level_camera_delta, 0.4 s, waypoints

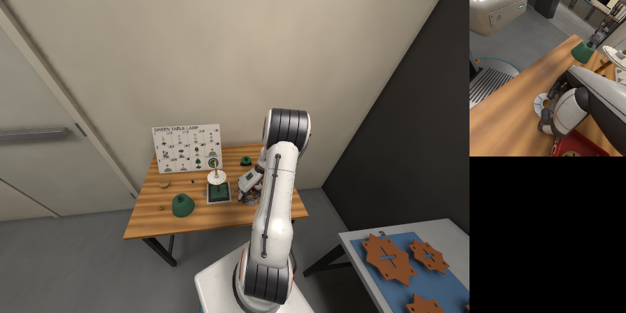R 91 793 484, 14 98 -12, -94 9 -34, 15, tips 24 39 155, 25 88 156, 9 61 92, -14 58 83, -30 58 74. Camera 797, 0 68 73, 100 0 0

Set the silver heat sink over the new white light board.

R499464500500500500486t501509497i501493497m500503497r500502497l500501498
